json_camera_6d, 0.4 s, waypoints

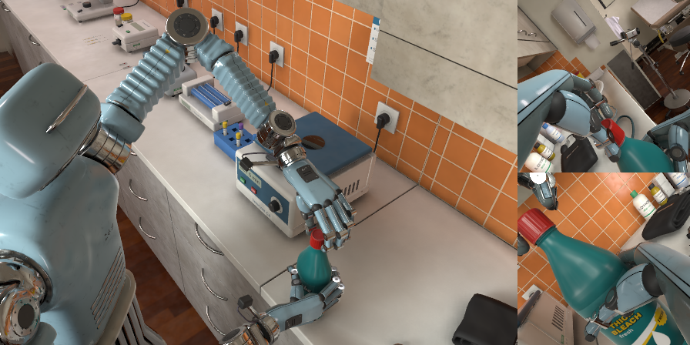R 115 228 1020, -4 -57 82, 100 -3 3, 67, tips 17 50 129, 25 133 128, 6 135 127, -11 137 123, -27 149 108. L 126 133 923, 11 85 51, -51 -39 76, 45, tips 16 -58 128, 25 -120 128, 6 -120 128, -11 -121 123, -28 -123 106. Camera 972, 0 -75 -66
{"right": {"position": [0.115, 0.228, 1.020], "rotation": [-0.007, -0.818, -0.575, 0.999, -0.029, 0.029], "gripper": 0.067, "thumb": [0.017, 0.050, 0.129], "index": [0.025, 0.133, 0.128], "middle": [0.006, 0.135, 0.127], "ring": [-0.011, 0.137, 0.123], "little": [-0.027, 0.149, 0.108]}, "left": {"position": [0.126, 0.133, 0.923], "rotation": [-0.851, 0.342, -0.398, -0.514, -0.392, 0.763], "gripper": 0.045, "thumb": [0.016, -0.058, 0.128], "index": [0.025, -0.120, 0.128], "middle": [0.006, -0.120, 0.128], "ring": [-0.011, -0.121, 0.123], "little": [-0.028, -0.123, 0.106]}}

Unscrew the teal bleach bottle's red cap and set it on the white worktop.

{"right": {"position": [0.115, 0.228, 1.021], "rotation": [-0.004, -0.817, -0.576, 0.999, -0.027, 0.031], "gripper": 0.053, "thumb": [0.017, 0.067, 0.128], "index": [0.024, 0.117, 0.128], "middle": [0.006, 0.125, 0.126], "ring": [-0.011, 0.131, 0.123], "little": [-0.027, 0.150, 0.108]}, "left": {"position": [0.126, 0.131, 0.926], "rotation": [-0.920, 0.255, -0.298, -0.384, -0.437, 0.813], "gripper": 0.040, "thumb": [0.016, -0.062, 0.128], "index": [0.025, -0.118, 0.128], "middle": [0.006, -0.119, 0.127], "ring": [-0.011, -0.115, 0.123], "little": [-0.028, -0.117, 0.106]}}
